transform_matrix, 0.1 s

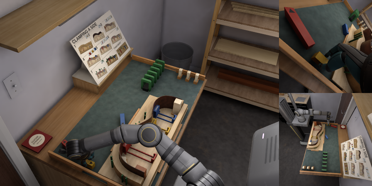R 584 -1 36, 0 21 -98, 0 -98 -21, 10, tips 13 23 104, 13 55 105, 5 37 55. Base. Camera 90 465 1105, 31 -65 -69, -90 -44 1
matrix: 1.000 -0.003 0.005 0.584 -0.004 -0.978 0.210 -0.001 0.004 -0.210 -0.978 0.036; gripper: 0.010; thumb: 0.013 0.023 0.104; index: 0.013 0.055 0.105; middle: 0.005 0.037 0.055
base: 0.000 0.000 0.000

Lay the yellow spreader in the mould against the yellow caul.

matrix: 1.000 -0.003 0.005 0.585 -0.004 -0.978 0.210 0.000 0.004 -0.210 -0.978 0.040; gripper: 0.000; thumb: 0.014 0.043 0.098; index: 0.016 0.035 0.098; middle: 0.005 0.038 0.053
